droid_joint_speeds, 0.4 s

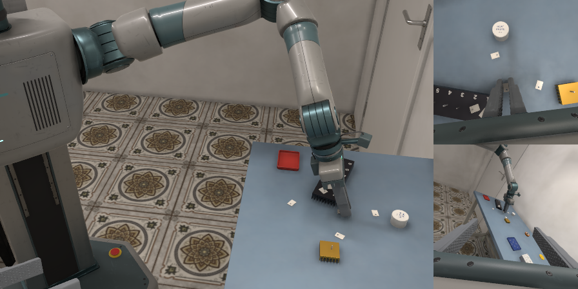R joints 50 29 -17 94 -67 86 -71, 614 -101 264, -9 97 -23, 88 18 43, 128. L joints -53 118 26 102 77 -53 -95, 601 571 20, 26 24 -93, 69 -72 0, 13. Torso joints 619. Camera 1089 -144 792, -67 46 -58, 57 82 0

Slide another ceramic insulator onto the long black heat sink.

[0.00, 0.00, 0.00, 0.00, 0.00, 0.00, 0.00, 0.00, 0.34, -0.26, -0.04, 0.11, 0.03, -0.25, -0.25, 1.00, 0.001]
